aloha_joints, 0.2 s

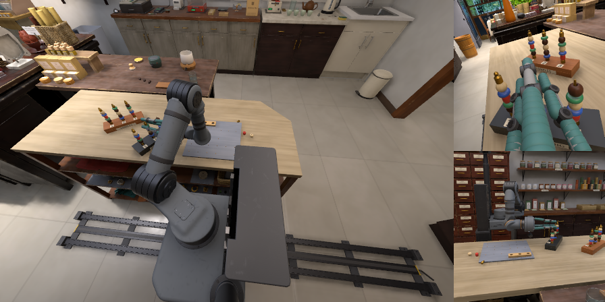R joints 32 75 50 128 49 109 117, 400 -413 140, 98 -19 -1, -16 -85 51, 27. Torso joints 676. Camera -52 96 661, 6 -59 -81, -100 -10 0
[0.558, 1.310, 0.865, 2.231, 0.848, 1.907, 2.044, 0.21, 0.676]

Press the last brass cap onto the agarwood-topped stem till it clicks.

[0.589, 1.330, 0.823, 2.250, 0.797, 1.911, 2.058, 0.21, 0.677]
